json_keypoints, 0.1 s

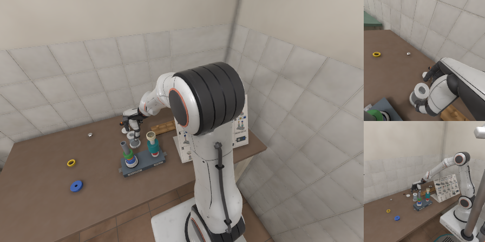R 609 174 104, -9 25 -97, 94 33 0, 45, tips 21 21 176, 22 112 178, 9 62 105, -14 57 94, -30 55 85. Base. Camera 16 125 737, 64 -28 -71, -40 -92 0
{"arm": {"points": [620.1, 144.3, 219.5, 578.8, 163.0, 103.8, 639.8, 184.5, 103.6], "thumb": [21.1, 21.0, 176.4], "index": [21.7, 112.1, 178.1], "middle": [8.6, 62.1, 105.3], "ring": [-13.8, 56.8, 93.7], "little": [-30.0, 55.5, 84.6]}, "base": [0.0, 0.0, 0.000]}

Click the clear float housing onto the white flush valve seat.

{"arm": {"points": [619.3, 144.2, 208.9, 582.2, 164.3, 93.1, 635.5, 183.0, 93.0], "thumb": [21.1, 27.3, 176.4], "index": [21.6, 107.2, 178.0], "middle": [8.6, 62.1, 105.4], "ring": [-13.9, 57.0, 93.4], "little": [-30.0, 55.9, 84.2]}}
